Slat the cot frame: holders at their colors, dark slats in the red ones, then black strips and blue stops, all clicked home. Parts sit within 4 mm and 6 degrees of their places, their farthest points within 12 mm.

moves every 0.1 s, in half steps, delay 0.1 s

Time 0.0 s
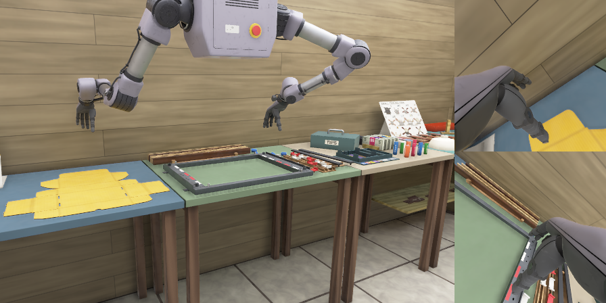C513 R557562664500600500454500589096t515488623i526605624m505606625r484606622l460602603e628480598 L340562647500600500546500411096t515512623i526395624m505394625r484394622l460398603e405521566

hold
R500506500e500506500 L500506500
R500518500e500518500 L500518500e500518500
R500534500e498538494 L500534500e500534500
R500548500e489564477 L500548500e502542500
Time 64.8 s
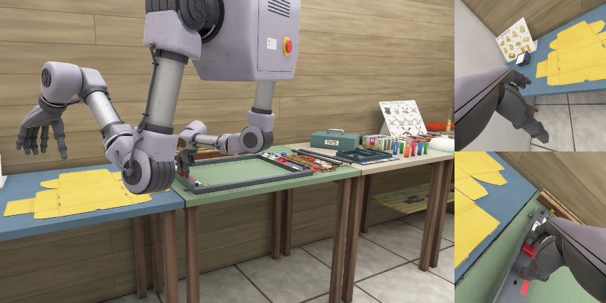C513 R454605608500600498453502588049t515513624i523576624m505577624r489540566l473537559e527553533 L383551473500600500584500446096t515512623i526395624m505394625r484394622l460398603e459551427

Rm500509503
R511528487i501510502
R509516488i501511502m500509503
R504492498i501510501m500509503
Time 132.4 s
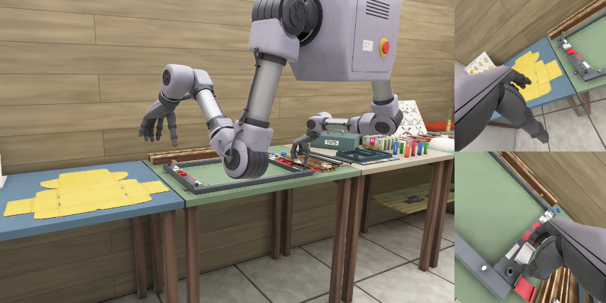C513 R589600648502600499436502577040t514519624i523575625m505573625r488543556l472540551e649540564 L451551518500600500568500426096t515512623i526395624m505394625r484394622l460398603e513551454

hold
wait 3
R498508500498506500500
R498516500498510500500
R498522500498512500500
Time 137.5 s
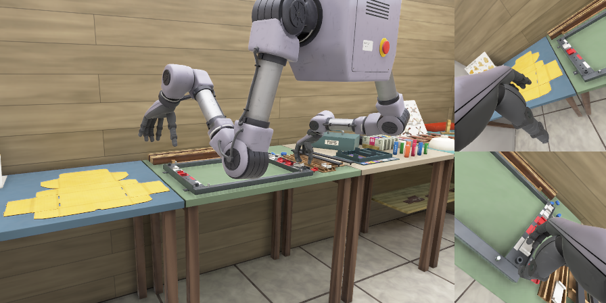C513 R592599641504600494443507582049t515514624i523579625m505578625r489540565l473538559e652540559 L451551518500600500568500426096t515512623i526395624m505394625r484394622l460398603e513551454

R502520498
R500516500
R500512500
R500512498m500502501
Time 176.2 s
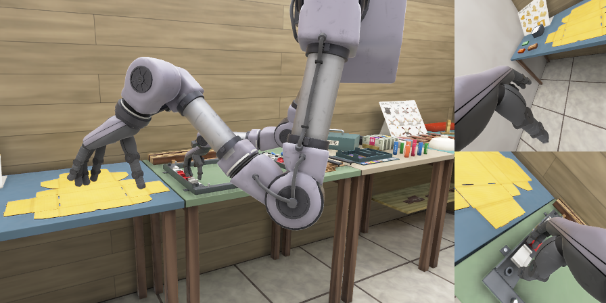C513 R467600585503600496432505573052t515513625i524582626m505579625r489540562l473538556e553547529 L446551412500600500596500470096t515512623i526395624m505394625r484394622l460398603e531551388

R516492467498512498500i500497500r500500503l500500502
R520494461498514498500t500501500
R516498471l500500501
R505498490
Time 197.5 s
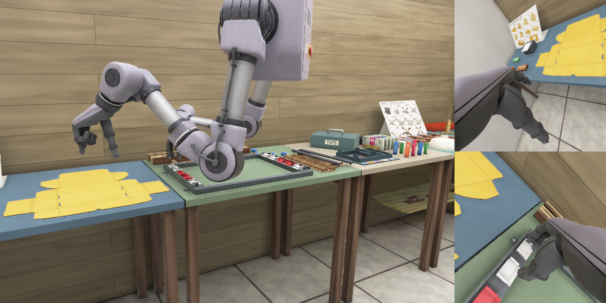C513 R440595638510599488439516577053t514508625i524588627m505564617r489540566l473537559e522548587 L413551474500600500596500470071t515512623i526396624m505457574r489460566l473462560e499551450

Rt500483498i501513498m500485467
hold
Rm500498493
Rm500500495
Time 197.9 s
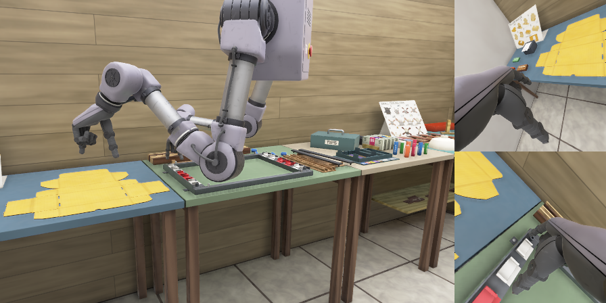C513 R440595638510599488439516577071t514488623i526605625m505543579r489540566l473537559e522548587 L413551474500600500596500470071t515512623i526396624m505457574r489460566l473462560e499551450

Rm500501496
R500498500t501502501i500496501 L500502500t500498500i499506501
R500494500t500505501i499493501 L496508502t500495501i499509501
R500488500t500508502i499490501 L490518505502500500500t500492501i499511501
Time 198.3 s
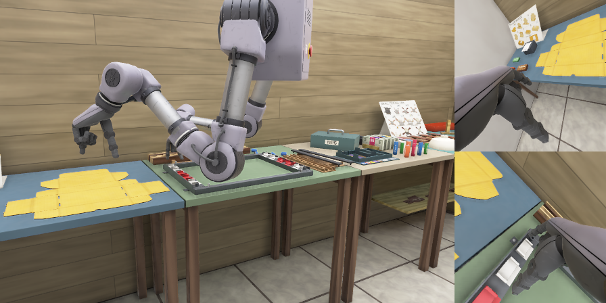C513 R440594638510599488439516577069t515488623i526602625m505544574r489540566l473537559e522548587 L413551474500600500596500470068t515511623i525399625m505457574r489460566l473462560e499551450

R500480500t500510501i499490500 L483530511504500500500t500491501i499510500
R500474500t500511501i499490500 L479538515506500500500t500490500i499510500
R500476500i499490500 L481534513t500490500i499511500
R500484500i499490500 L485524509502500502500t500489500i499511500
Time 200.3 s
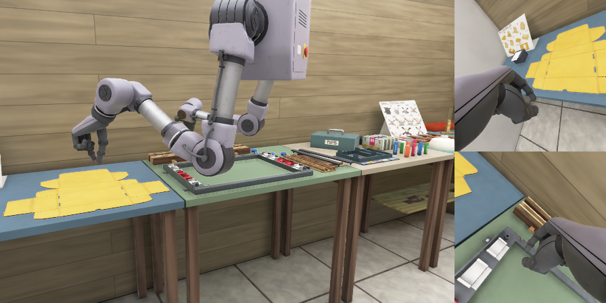C513 R450589657508599487447516583002t515533624i521557625m505543574r489540566l473538559e526548596 L402560500500600504592502461004t515468624i521442625m505456574r489460566l473462560e493552463

B526461433
Rl500500501 B529457425
B530454421
B531454420
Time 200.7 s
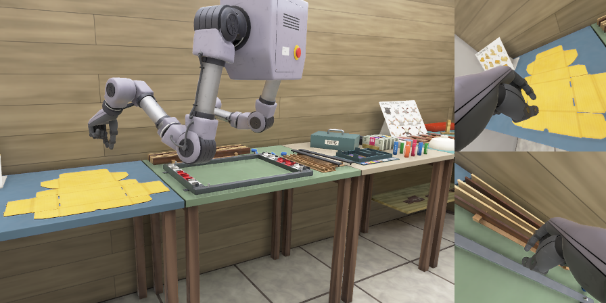C513 R476588692505599486465515592004t515533624i522560625m505543574r489540566l473537559e537548616 L397560547501600504582502443004t515467624i522440625m505456574r489460566l473462560e479552492

B531453419
B530455422
B529456425
B527460431
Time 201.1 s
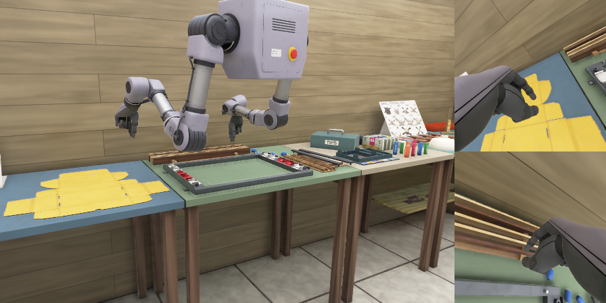C513 R513588724502599485487515598004t515533624i522560625m505543574r489540566l473538560e556548637 L403560603502600504567502425004t515467624i522440625m505456574r489460566l473462560e470552530

B525463436
B522468443
B518473453
B514480464
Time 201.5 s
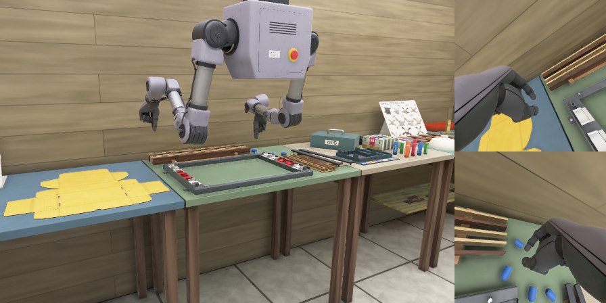C513 R547588743499599485505515599004t515533624i522560625m505543574r489540566l473538560e574548649 L417560643502600503552502415004t515467624i522440625m505456574r489460566l473462560e470552561

B510486475
B505494488
hold
hold
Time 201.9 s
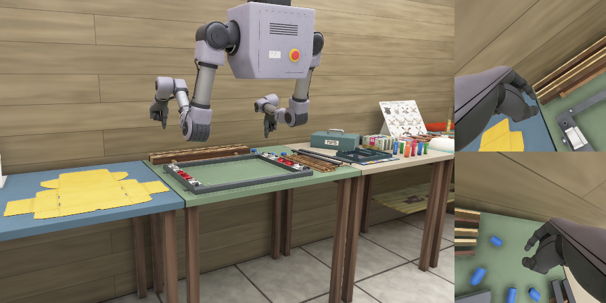C513 R560588747498599485511515598004t515533624i522560625m505543574r489540566l473538560e582548654 L423560656502600503547502412004t515467624i522440625m505456574r489460566l473462560e471552573

hold
hold
hold
R498500500 L500502502
R488502495502494502500 L500512508
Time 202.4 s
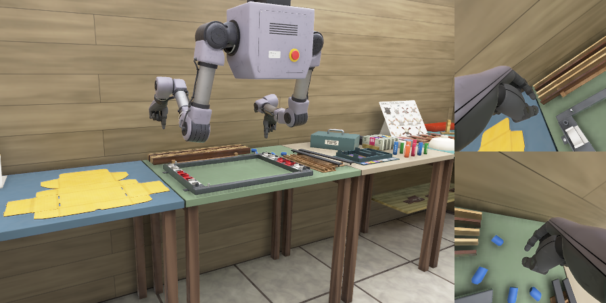C513 R559589747498599485511516598004t515533624i522560625m505543574r489540566l473538560e582548653 L423560655502600503547502412004t515467624i522440625m505456574r489460566l473462560e471552573

R472504491504488504500 L497524518502500498500
R453508484508478508500 L494544530504500496500
R437508479511472511500 L490558542506500496500
R429506474511468513500 L492568546508500494500
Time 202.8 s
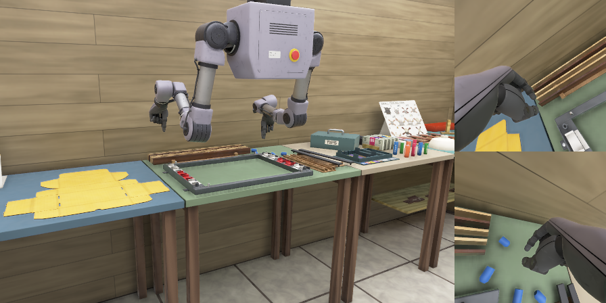C513 R553589745496599487502513599004t515533624i522560625m505543574r489540566l473538560e580549651 L422565659504600505547502412004t515467624i522440625m505456574r489460566l473462560e472552575

R425504474511466513500 L492568548508500494500
R423506474513466513500 L491570550508500496500
R423508474513466515500 L491570552508500496500
R427514476511466515500 L491568550508500496500
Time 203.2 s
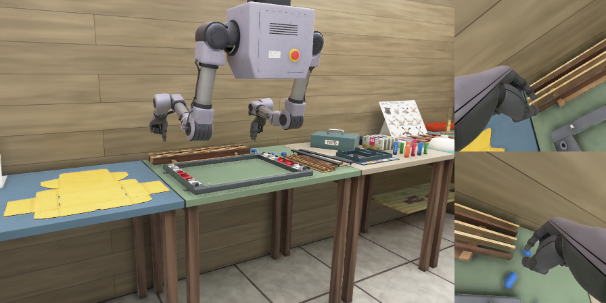C513 R537591740490599495477503597004t515533624i522560625m505543574r489540566l473538560e574550643 L421580669508599509547505412004t515467624i522440625m505456574r489460566l473462560e474552579

R431518478511468513500 L492566546508500496500
R445522481507474510500 L492552536508500496500
R463518486506482508500 L495534524
R482510495 L497516514
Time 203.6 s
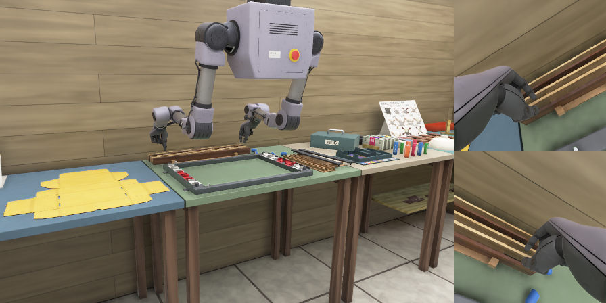C513 R523594736482598499456493590004t515533624i522560625m505543574r489540566l473538560e570551639 L419593678511598514547508412004t515467624i522440625m505456574r489460566l473462560e473551585

hold
L500500500
hold
hold
hold
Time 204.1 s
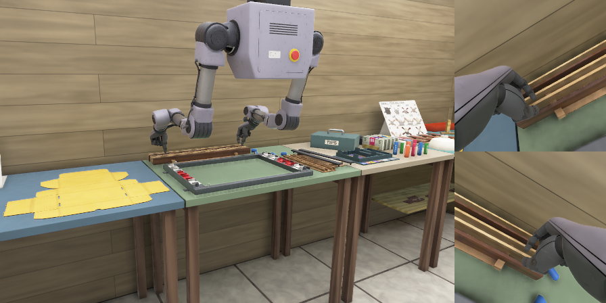C513 R521595735480598500453491588004t515533624i522560625m505543574r489540566l473538560e569551638 L419595680511598515547509412004t515467624i522440625m505456574r489460566l473462560e473551587

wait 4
R498502498
hold
hold
hold
R500510496 L500514496
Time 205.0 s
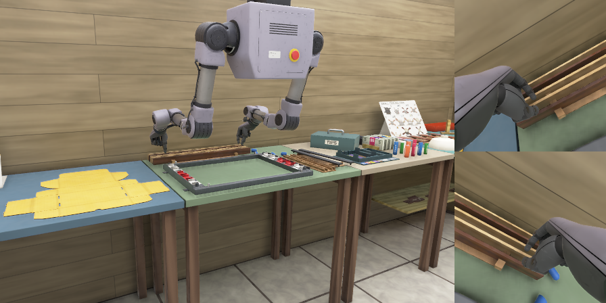C513 R520596735480598500453491588004t515533624i522560625m505543574r489540566l473538560e569551638 L419595680511598515547509412004t515467624i522440625m505456574r489460566l473462560e473551587

R502524492 L502528492502500498500
R503540490 L503542490
R503546490 L500546492
R500536494 L500538496
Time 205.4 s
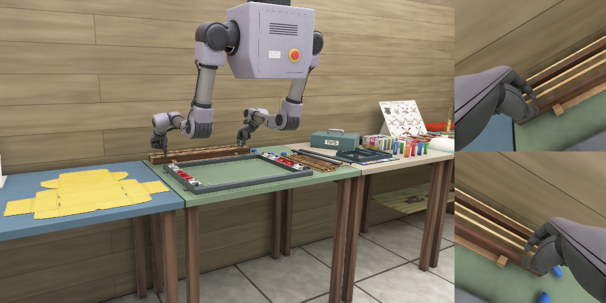C513 R521600733480598500453491588004t515533624i522560625m505543574r489540566l473538560e570551637 L419600679512598516547509412004t515467624i522440625m505456574r489460566l473462560e473551585

R500524498 L500526498
hold
hold
R500500500
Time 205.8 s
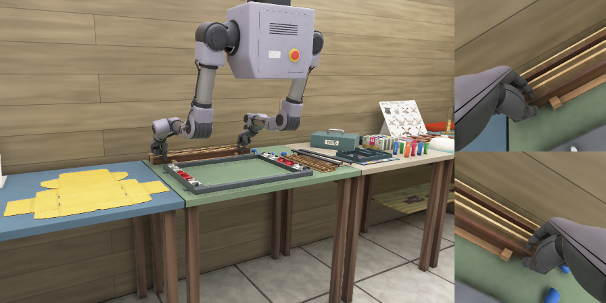C513 R521606733480598500453491588004t515533624i522560625m505543574r489540566l473538560e570551637 L419606678512598516547509412004t515467624i522441625m505456574r489460566l473462560e473551585

hold
Rt500501500 Lt500498500i500500501
Rt500504500i500497500 Lt500494500i500503501
Rt500504500 Li500505500
Rt500504500i500496500 Lt500495500i499507500
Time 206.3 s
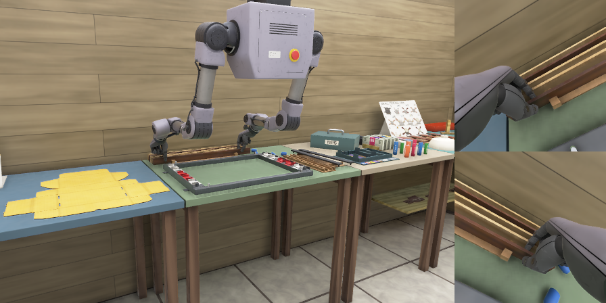C513 R521606733480598500453491588001t515535624i521559625m505543574r489540566l473538560e570551637 L419606678512598516547509412000t515464625i521442626m505456574r489460566l473462560e473551585

Rt500504500i500496500 L500500500t500499499i500503499
Rt500499500i500499500 Lt501487495i499514494m500500498r500500498l500500498
Rt501510496i499490496m500500499r500500499l500500499 Lt503476489i498524487m500500497r500500497
Rt502522491i498480490m500500497r500500497l500500497 Lt504469485i498529483m500500497r500500497l500500497
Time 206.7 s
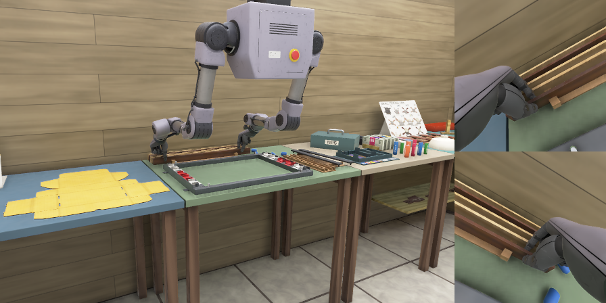C513 R521606733480598500453491588000t515536625i521557626m505543574r489540566l473538560e570551637 L419606678512598516547509412000t515462624i521445626m505456573r489460565l473462559e473551585

Rt504530486i498473485 L500498500m500500497r500500497
R500490500m500500497r500500497l500500497 L500490500m500500497r500500497l500500498
R502478500m500500497r500500497l500500498 L500478500m500500497r500500497l500500498
R502460498m500500497r500500497l500500498 L500460498m500500497r500500497l500500498
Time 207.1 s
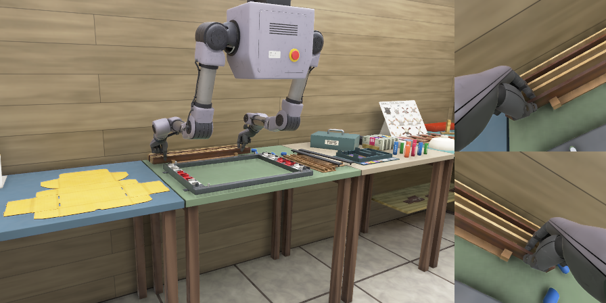C513 R521605733480598500453491588000t515539624i521555625m505544571r489540563l473538556e570551637 L419605678512598516547509412000t514461624i521445625m505456569r489460561l473462556e473551585

R506448492496498498500m500500497r500500497l500500498 L505448490496500498500
R524454465488498493500 L522456465488500495500m500500497r500499497l500499498
R543470436481500489500m500500497r500501497l500501498 L543472436480502491500
R559490413477500487500 L559490413477502487500m500500497l500499498
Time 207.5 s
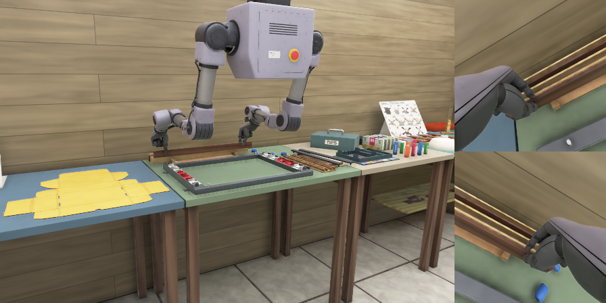C513 R524595728483598495453497588000t515539624i521555625m505544567r489540559l473538554e570551634 L422596674514598512548504412000t514461624i521445625m505456566r488459558l473462554e475552583

R561496407475500487500i498473485m500500497r500501498l500501498 L561496407475502485500m500499498r500499499l500499498
R563498409473498487500 L561498409473502485500
R563500409471498484500m500501498r500501499l500501498 L561498409473502485500
R563500409473500485500 L561500411473502485500
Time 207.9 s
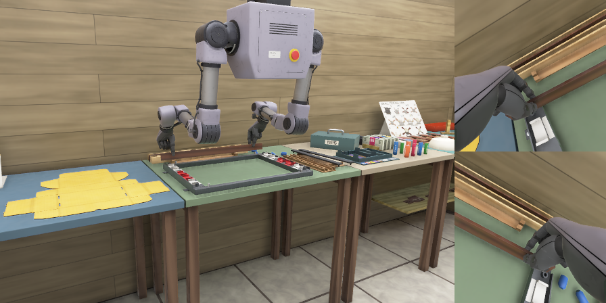C513 R537594708492597477454517587000t515539624i521555625m505544564r488541557l473539552e576553623 L435594654523597494547483413000t514461624i521445625m505455563r488458556l472461552e481553572

R563500407473500487500 L561500409473502485500
R565502407473498487500 L563502407473502485500
R563502407473498485500 L563502407473502485500
R563502407471500484500 L561504407471502484500
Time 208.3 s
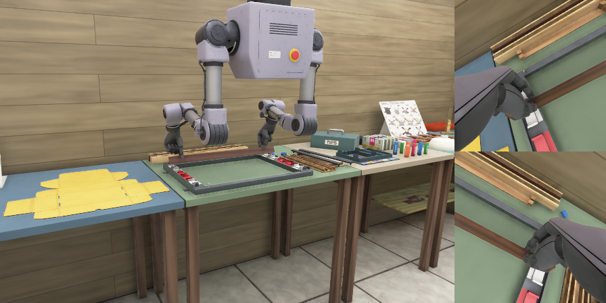C513 R549594691500592462457535583000t515539624i521555625m505545563r488542556l472540551e583553613 L447594637532592479544466417000t514461624i521445625m505455563r488458556l472461551e489553562

R563504407471500486500 L561504407471502484500
R563508409473498487500 L563508409473502485500
R561512411475498487500 L559514413475502487500
R548512428479498489500 L546514430479502489500
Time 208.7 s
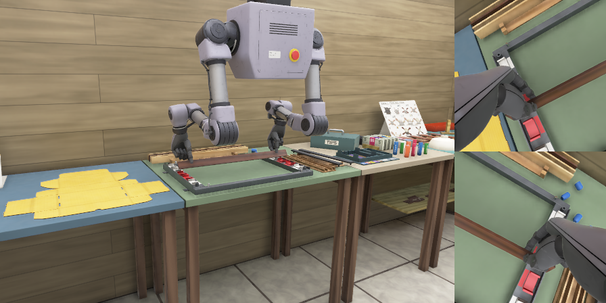C513 R564595668510582443462556574000t515539624i521555625m505545563r488542556l472540551e592551604 L462595615542582460539444427000t514461624i521445625m505455563r488458556l472461551e498551554

R532508456484500493500 L530510456486502491500
R513506479 L513504479492502496500
R504502492
hold
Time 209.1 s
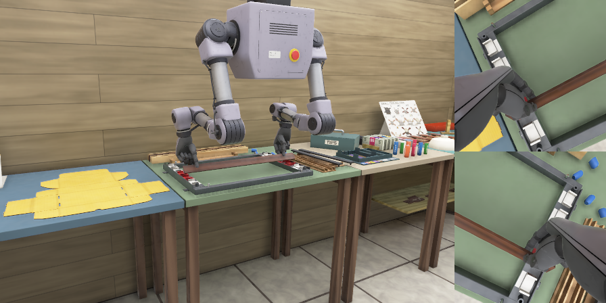C513 R570596659513576436465564568000t515539624i521555625m505545563r488542556l472540551e598548598 L468597606545576452536436432000t514461624i521445625m505455563r488458556l472461551e503549549

R500500502
L500500500
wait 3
R500506500 L500504500
R500512500 L500510498
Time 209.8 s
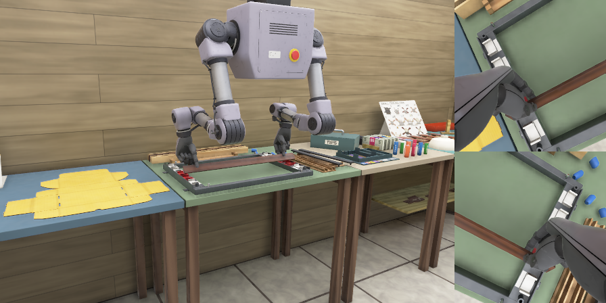C513 R570596660514576436465564568000t515539624i521555625m505545563r488542556l472540551e598548598 L467597606545576452536436432000t514461624i521445625m505455563r488458556l472461551e503549549

R500518500498498500500 L500518498
R500520500 L500520498
R500518500 L500516500
R500512500 L498510500
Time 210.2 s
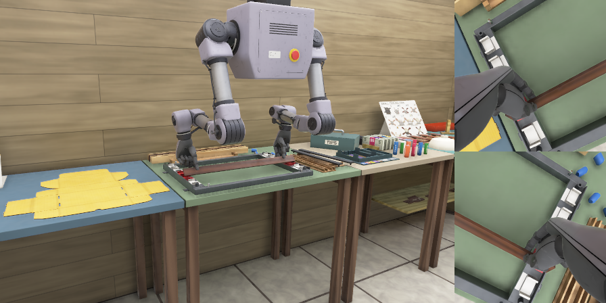C513 R570600660514575435465565567000t515539624i521555625m505545563r488542556l472540551e598549599 L468600606545575452536436432000t514461624i521445625m505455563r488458556l472461551e503548549

L498506500
hold
L500500500
hold
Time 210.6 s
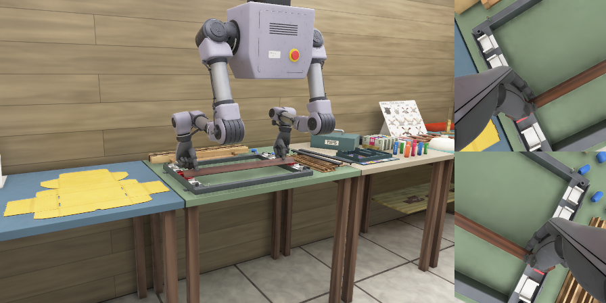C513 R569601659514575435465565568000t515539624i521555625m505545563r488542556l472540551e597548598 L467601606545576452536436432000t514461624i521445625m505455563r488458556l472461551e503548549

Rt503521491i498479490r500501499l500501500 Lt504478491i498523489m500500499r500499500l500499499
R500502500t501507497i500493497r500501500l500501500 L500500500t501492498i499508497m500500499l500499500
Rt500499500i500501500r500499500l500499500 L500502500t500501500i500499500m500500501r500501500l500501500
R500504502r500499501l500499500 L498504502m500500501r500501500l500501501
R500504504502500500500 L498504504
R498506504506500502500t500499500i500500499 L498506504506502502500t500500499i500500499
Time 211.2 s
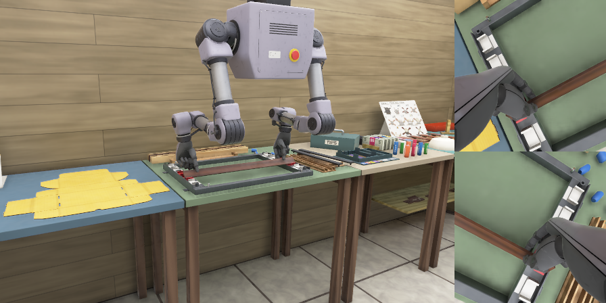C513 R570602660514575435464565567000t515537624i521557625m505545563r488542556l472539551e598549599 L467602606545575452536436432000t515463624i521443626m505455564r488458556l472461551e503549549

R498508502510500505500t500498500i500502500 L500508502512502505500t500503499i500498499
R500510496516500509500t500492500i501507500m500499503r500499502l500499502 L500510498516500507500t500507500i501494499m500501503r500501503l500501502
R502510494519500511500t500487500i501513500m500500506r500499505l500499504 L502510496520498509500t500512501i501490500m500501506r500501505l500501504
R504508494523500511500t500486500i501513500m500500506r500499505l500499506 L504508494523500511500t500512501i501488500m500501507r500501507l500501505
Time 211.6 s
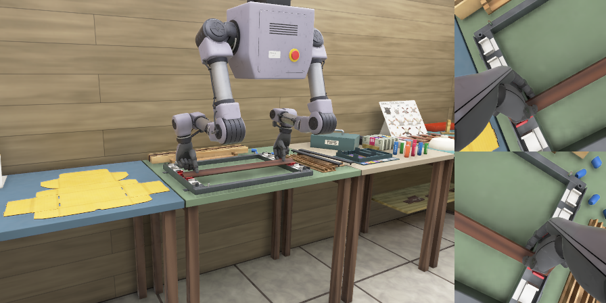C513 R569604660512580441462559572003t515534624i522560625m505544564r488542557l472539551e599547595 L467604607542580457537442428003t515466623i522440625m505456564r488459557l473461552e504547546

R504504496525500513500t500489500i501511500m500500506r500499506l500499505 L504502494525500513500t500511500i501489500m500500506r500501506l500501505
R502496496523500513500i500505500m500499505l500499504 L502496496523500513500t501508500m500500504r500500504
R500490500521500511500r500500503l500500503 L500492500521498511500m500500503r500500502l500500502
R498486500514500507500i500500501m500500502 L498486500516500507500t500502500r500500501
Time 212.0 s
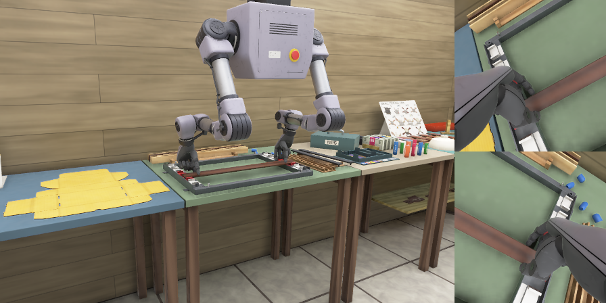C513 R570605660504589455458542580024t515520624i523574625m505544572r489540564l473537558e604542587 L467604606535589472541458419023t515480624i523426625m505457572r489460565l473463558e509543537

R500484498508500504500r500500501l500500501 L500484498508500504500r500500501
R500486498m500500501 L502486498
R502492498 L504492498
R502496494 L502496494
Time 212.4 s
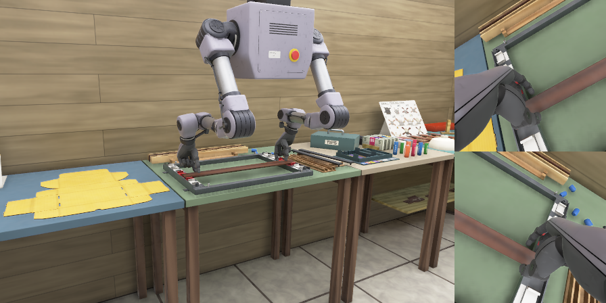C513 R569602660501592462456535583026t515518624i523575626m505543574r489540566l473538560e605540583 L467602606531592478543466417025t515481624i523425625m505457574r489460566l473462559e511540533

R505498490 L503498490
R507500490 L505500490
R504502492 L504502492
R504502494 L504502494
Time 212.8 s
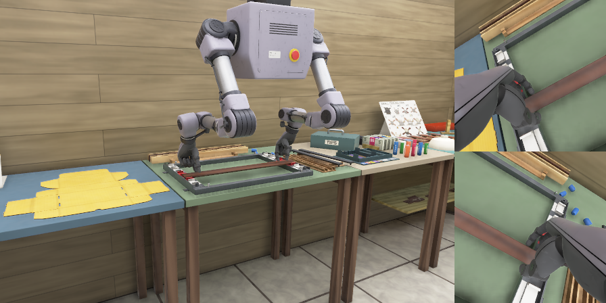C513 R570601658501592462456535583025t515518624i523574626m505543574r489540566l473537560e606539581 L468601605531592478543466417025t515481624i523425625m505457574r489460566l473462559e512539532

hold
hold
R498498502 L498498502
R498496504 L498496504
